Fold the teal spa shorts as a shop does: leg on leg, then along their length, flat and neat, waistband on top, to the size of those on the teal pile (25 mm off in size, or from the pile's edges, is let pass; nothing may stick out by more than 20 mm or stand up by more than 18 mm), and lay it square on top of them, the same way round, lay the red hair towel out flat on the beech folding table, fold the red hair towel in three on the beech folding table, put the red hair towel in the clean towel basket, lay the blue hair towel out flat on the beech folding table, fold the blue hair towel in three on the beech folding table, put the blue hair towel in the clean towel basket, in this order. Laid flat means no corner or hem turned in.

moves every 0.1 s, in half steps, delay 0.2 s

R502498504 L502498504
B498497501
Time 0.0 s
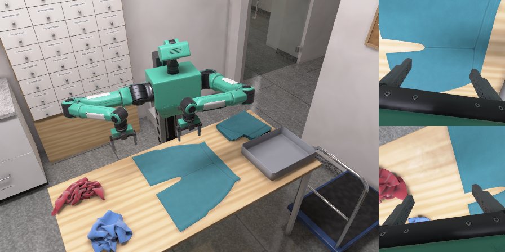C538 R407785564500600501592500538110e328747609 L496777575500600500593501538110e579733619

B493490504
B486480507
R493498504 B479470511
R493498504 B473462514
L495498503 B468455517
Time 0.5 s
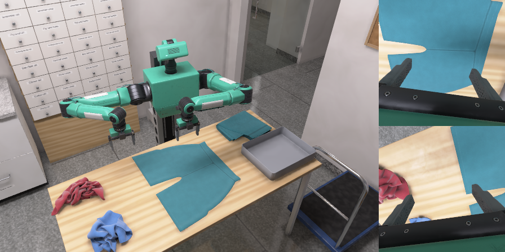C538 R403785565499600501592500540110e323748608 L492777577499600500592501539110e574733621

B465449518
B463446520
B462445520
B463447519
B465450518
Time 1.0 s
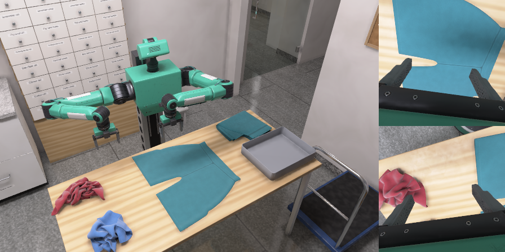C538 R380785567500600501589500546110e300748606 L468777585500600500589500545110e550733634

B469455517
B473461514
B479470511
B485480508
B493490504
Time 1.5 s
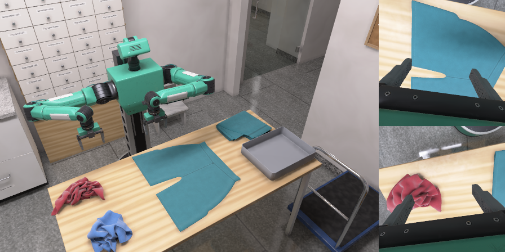C538 R359785568500600501586500551110e277747601 L446777591500600500586500551110e524733645

hold
hold
hold
hold
R502502508500506500460 L505502509500494500460
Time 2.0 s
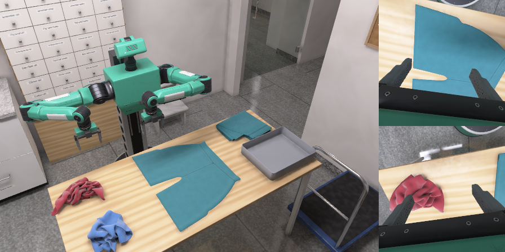C538 R357785568499600501586500552110e272747599 L444777591499600500586501552110e518733648

R513508511500512500460 L519510515500488500460
R524512515500516500460 L533518519500484500460
R527514517500520500460 L536520521500480500460
R527518522500524500500 L540524524500476500471
R531522524500528500500 L545526528500472500500
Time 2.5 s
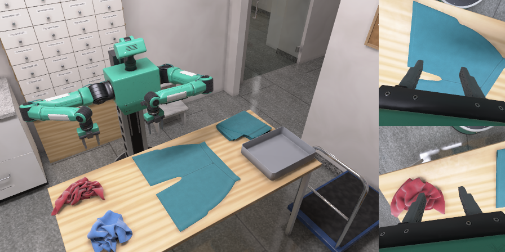C538 R360787570500600501590500544051e272746598 L448780594500600500581500559058e521734650

R537526528500532500500 L554532532500468500500
R543528529499534498500 L560536536500464500500
R543528529499536498500 L563538537500462500500
R543528529500536500500 L560536536500462500500
R543530529500536500500 L558536537500464500500
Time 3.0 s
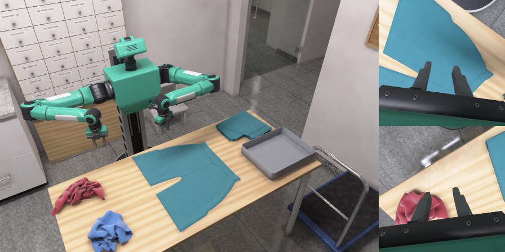C538 R369795576500600501599500517040e277741594 L461788601499600500560501580040e532738660

R543530529499536498500 L560536536500464500500e541516555
R540530528499538498500e540496465 L561536538499462498500e534514555
R541528530500538500500e545502462 L561536538499462498500e536516554
R543530529502536499500e550494462 L560538536500464500500e533520557
R545528528499536498500e555484464 L562538535500464500500
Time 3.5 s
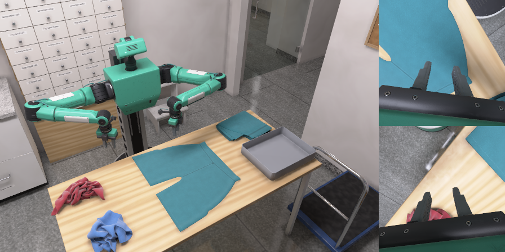C538 R380803583500600500598501482040e287736585 L477798610500600499530501596040e544743674

R543530529499538498500e556484465 L561536538500462500500
R541530530499538498500 L561536538500462500500
R541530530500536500500 L558538537502464499500
R543528529500536500500 L559536534502464499500
R542528527501536497500 L560536536500462500500
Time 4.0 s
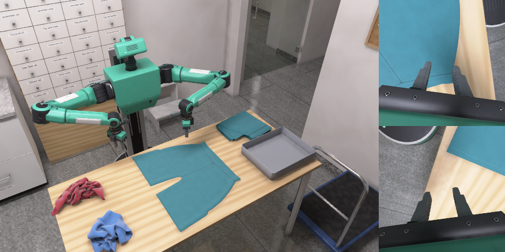C538 R392811590500600500587500450040e301733576 L494809619500600499496501600040e552748691

R542530527501536497500 L560538536500462500500
R537528528500534500500e570498474 L555534534500466500500
R533524523500530500500e564496479 L547528529499470498500
R528520519499526498500 L541524526499474498500
R523518517499522498500 L535520522500478500500
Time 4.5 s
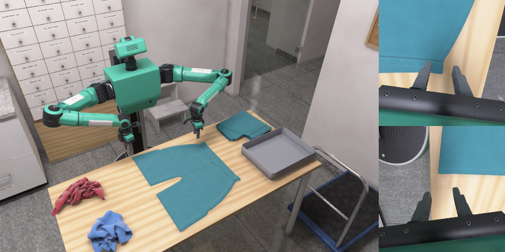C538 R402819597500600500567500425040e319732568 L509818628500600500463500593040e556754707

R519514515500518500500 L527518517500482500500
R516510512500514500500 L521514514500486500500
R508504507 L511506508
hold
hold
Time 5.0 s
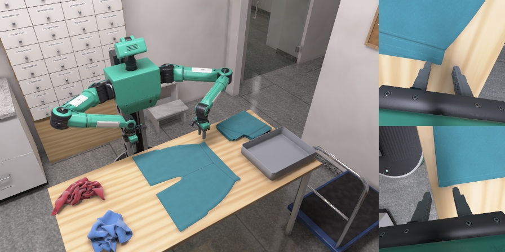C538 R408824601500600500553500415040e330733564 L517824632500600500448500585040e558756716

hold
hold
R498500501500502500500
hold
L496496502
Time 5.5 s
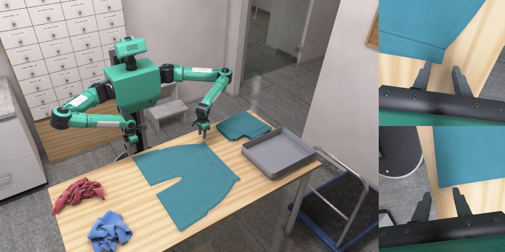C538 R408824601500600500553500415040e331733564 L517824632500600500448500585040e558756716

hold
hold
hold
R503508494 L506510494
R507522487 L511520487
R509534484 L516532483
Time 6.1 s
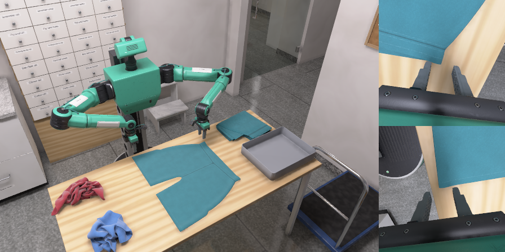C538 R408824601500600500552500415040e331733564 L517823632500600500448500585040e558756716

R508540485 L514540483
R504544491 L508544489e497514481
R502544495e517520493 L503544496e496512484
R500538500 L500538500
R498530501 L498532501
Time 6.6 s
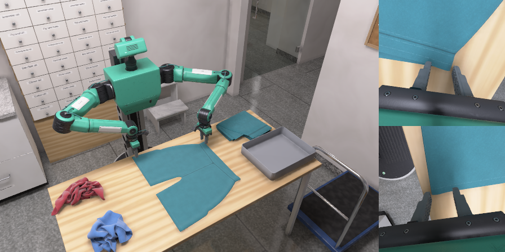C538 R410833597500600500552500415040e334738562 L521832628500600500448500585040e557759713

R498518501 L498518501
hold
hold
hold
hold
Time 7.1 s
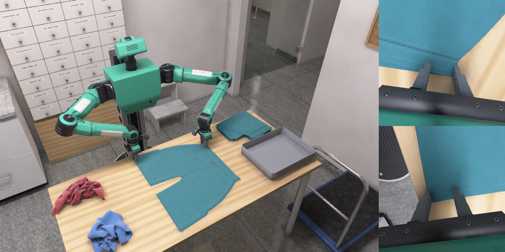C538 R410840597500600500552500415040e336742562 L521839628500600500448500585040e557762712

hold
R498496501
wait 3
R498502501 L500500500
R498504501 L500502500
R500504500 L500504500
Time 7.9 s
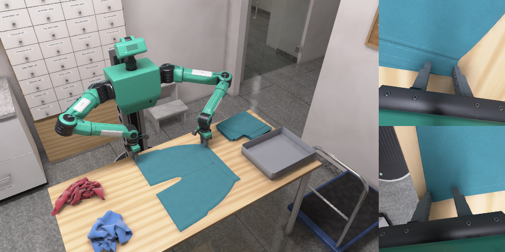C538 R410839597500600500552500415040e336742562 L521839628500600500448500585040e557762712

R502504499 L500506500
R502504499 L500506500
R500504500 L500508500
hold
hold
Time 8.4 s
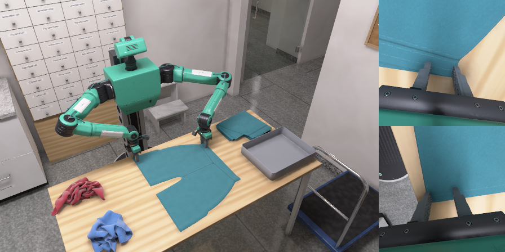C538 R411841596500600500552500415040e336742561 L521840628500600499448500585040e557762712

R500500500
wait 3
R500502500 L500506500
R500504500 L500504500
R498504501
hold
hold
R501504497500500500497 L500504500502500499497
R502504495 L503504496
R503504494502500499497 L504504495500500500497
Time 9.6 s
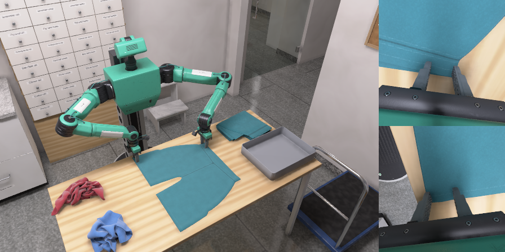C538 R411841596500600500552500415040e336743561 L521840628500600499448500585040e557762711

R503504494 L503504494
R503504494500500500497 L504504495500500500497
R503504494 L504504495
R503504494500500500497 L504504495500500500497
R503504494 L503504494
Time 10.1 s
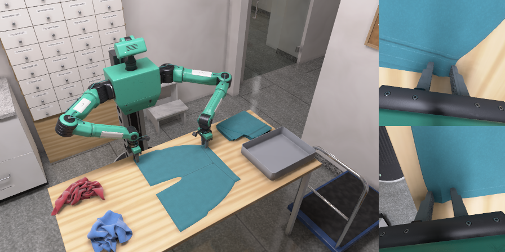C538 R412841595500600500552500415031e336743561 L522840626500600499448501585031e557762710

R502504495500500500497 L503504494502500499497
R501504493 L504504495
R500504496500500500497 L503504496500500500497
hold
R500504500500500500497 L501504502500498500497
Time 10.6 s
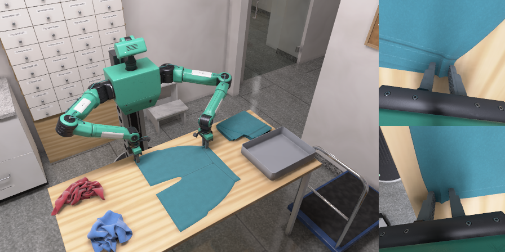C538 R413841593500600500552500415025e337743561 L523840625500600500448500585025e557762709

hold
R498504501500500500497 L499504503500500500497
R498504501500500500492 L499504503502500499492
L501504502502500499500
R497504499500500500495 L501504502500500500495
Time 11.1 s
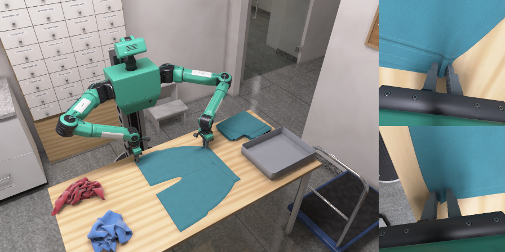C538 R413841593500600500552500415017e337743561 L523840624500600499448500585016e557762709

L501504502
R499504498500500500497 L502504499
hold
L502504499502500499497
L501504502502500499497
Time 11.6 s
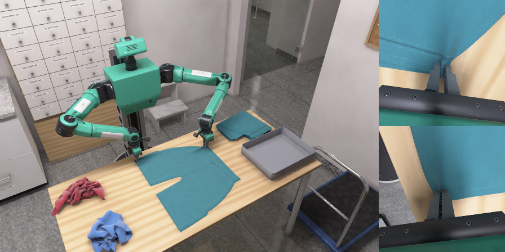C538 R413841593501600500552500415002e337743561 L523840624500600499448500585009e557763709

R498504501500500500497 L501504502500500500497
L501504502499500498497
L501504502499500498497
hold
R497502499 L501504502500500500497
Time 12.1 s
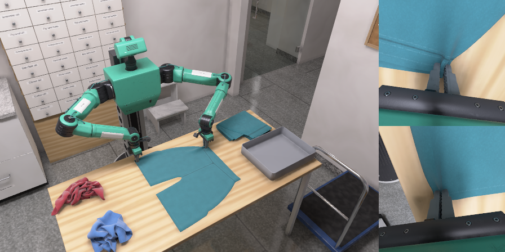C538 R413841592501600500552500415002e337743561 L523840624500600500448500585009e557763709

R499492498 L501498502
R500478496 L503492501502500499497
R503462494e496474505 L502486499502500499497
R504448491 L502480499500500500497
R507438487 L502474499500500500497
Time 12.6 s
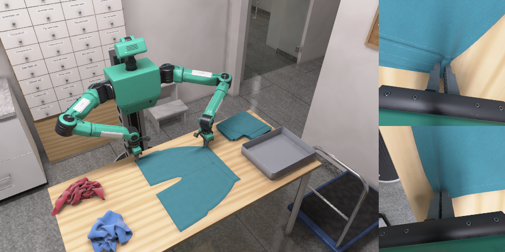C538 R413838592501600500552500415002e336742562 L523839624500600500448500585008e557762709

R509432484 L503470496500500500497
R512432480 L502468495499500498497
R515434476e498466508 L503470494
R515436474 L505470493500500500500
R517438473 L504472491
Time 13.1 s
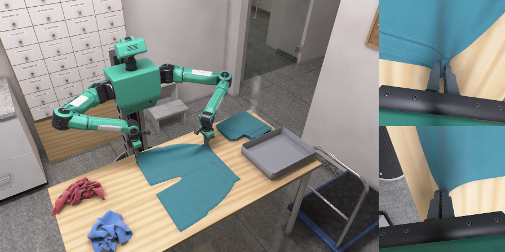C538 R416822587501600500552500415002e332733564 L524832622500600500448500585008e557760709

R518440470 L506472490
R521442466 L506472490e499484489
R522442461 L507472487
R526444459498500501500 L509472486
R526446456 L510474485
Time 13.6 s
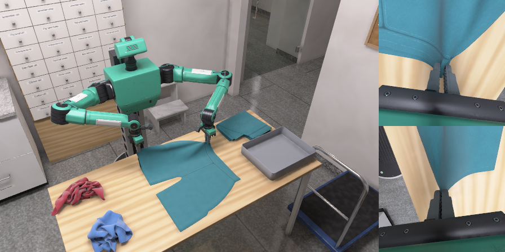C538 R422806578501600500552500415002e332726566 L526825620500600500448500585008e557757708

R527448454e522480504 L510474485
R525456457e524484503 L509478486
R522464461e522490499 L507480487
R517472468e520494499 L506484490
R513480477 L503488494
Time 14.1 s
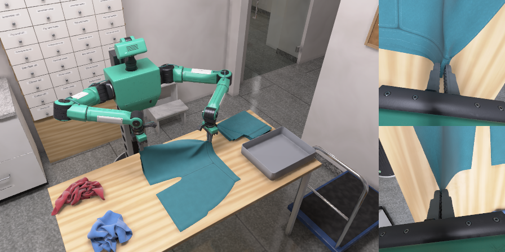C538 R429793567500600500552500415002e336721567 L529819615500600500448500585008e556754705

R508488489 L501494497
R501494497 L500496500500500500497
hold
hold
hold
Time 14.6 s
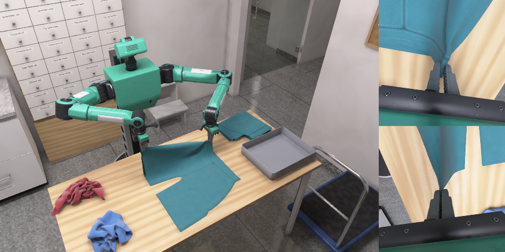C538 R432790562500600500552500415002e339720567 L530817614500600500448500585008e556753704

hold
hold
hold
hold
hold
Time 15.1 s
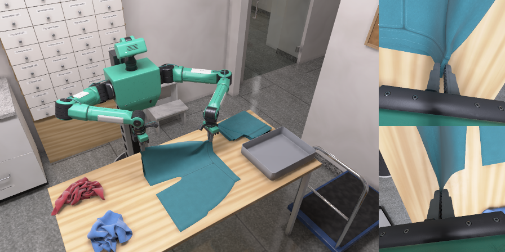C538 R431790562500600500552500415002e339720567 L530817614500600500448500585008e556753704

hold
hold
hold
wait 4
B506500500
B516500500
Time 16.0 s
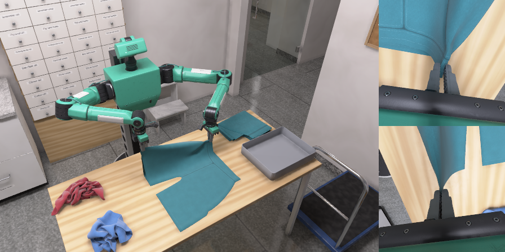C538 R431790562500600500552500415002e339720567 L530817614500600500448500585008e556753704

B527500500
B536500500
B544500500
B550500500
B552500500
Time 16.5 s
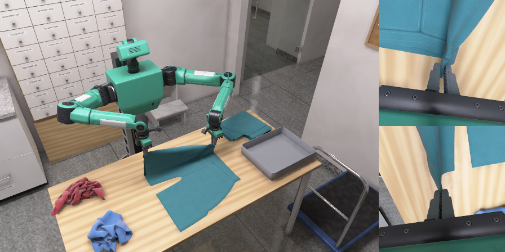C538 R438790551500600500552500415002e345720558 L536817603500600500448500585008e561753695

B552500500
B550500500
B546500500
B538500500
B529500500
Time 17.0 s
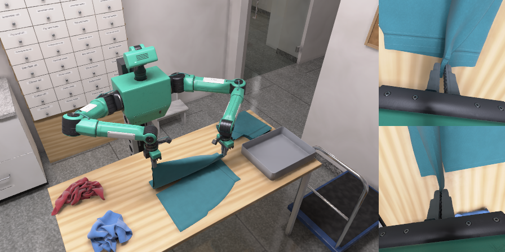C538 R452790528500600500552500415002e358720535 L550817580500600500448500585008e575753672

B518500500
hold
hold
B500500500
hold
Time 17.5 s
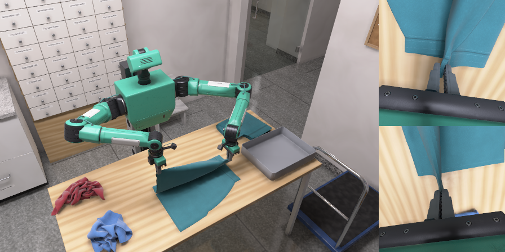C538 R458790519500600500552500415002e365720524 L556817571500600500448500585008e582753661

hold
hold
hold
hold
hold
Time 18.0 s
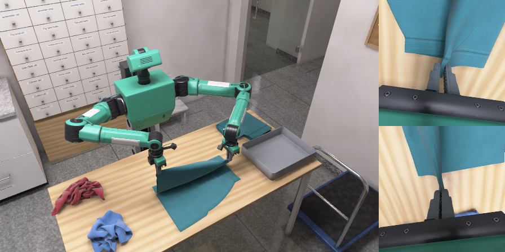C538 R458790519500600500552500415002e365720524 L556817571500600500448500585008e582753661

hold
hold
hold
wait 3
R504502491 L500500500
R513508477 L503504496
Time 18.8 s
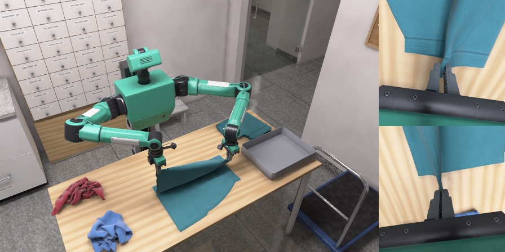C538 R457790519500600500552500415002e365720524 L556817571500600500448500585008e582753661

R521516466 L505508493
R526522459 L506510490
R528528451 L506512490
R532532445 L507514487
R533538444 L507516487
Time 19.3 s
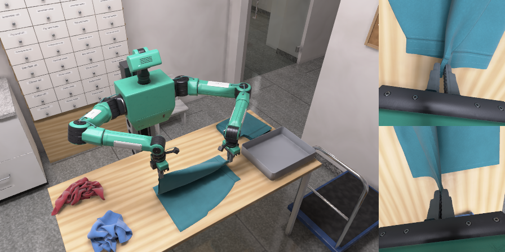C538 R462793513500600500552500415002e370723522 L557819569500600500448500585008e582754659

R532542446e548526492 L508518489
R530544450 L509518491
R527544454 L506518490
R525548457 L504518491
R523552458 L502518492
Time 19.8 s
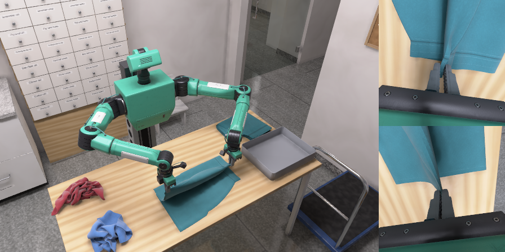C538 R470803499500600500552500415002e381730520 L559823566500600500448500585008e581756656

R522556461 L503520494
R522560461 L505520493
R521564464 L503520494
R519564467 L502520495
R515560474 L503518496
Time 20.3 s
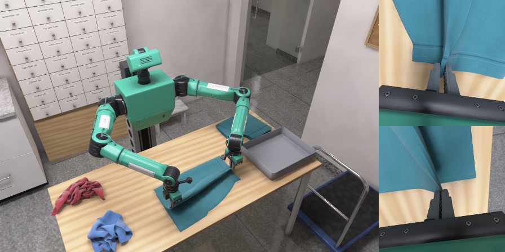C538 R477819487500600500552500415002e392740519 L561830563500600500448500585008e580759654

R512552480 L503514496
R509540486 L502512499
R506530490 L500508500
R502516495
hold
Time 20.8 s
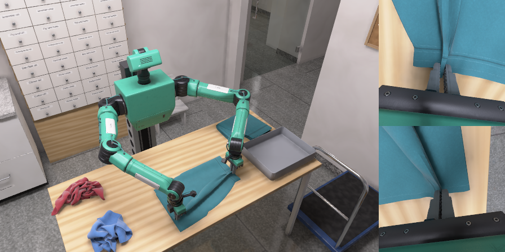C538 R482834480500600500552500415002e401751520 L561835562500600500448500585008e580761652

R496498502
R496498502
hold
hold
hold
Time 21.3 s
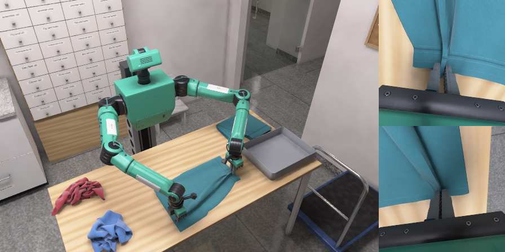C538 R482837479500600500552500415002e402753520 L561835562500600500448500585008e580762652

R498500501500500500540 L498500501500500500540
R498500501500500500540 L498500501500500500540
R498502501500500500540 L498500501500500500540
R500502500500500500536 L500500500499500498538
R500502500 L499502498
R498502501 L497500499500500500500
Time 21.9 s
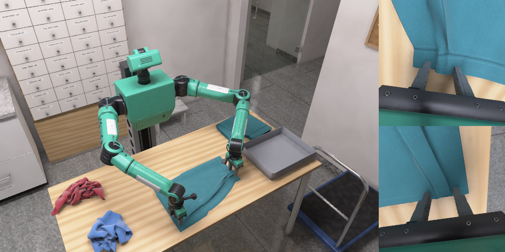C538 R482837479500600500552500415048e402753520 L562836562500600500448500585051e580762652

L498500501
hold
hold
hold
R499500498497500499500 L499498498497500499500
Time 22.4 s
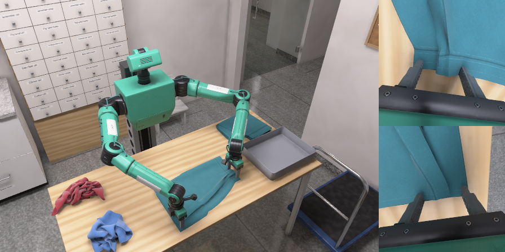C538 R482838479500600500552500415070e403754520 L562836561500600500448500585070e579762652

R501502497495500496500 L502498495496500497500
R503504496493500495500 L504498491495500496500
R502504492490500494500 L507498487493500495500
R506500490490498494500e504494503 L509498484491500496500
R508498485489500492500e505494502 L512498480490500494500
R512496480487500493500e506500503 L515498476490500494500
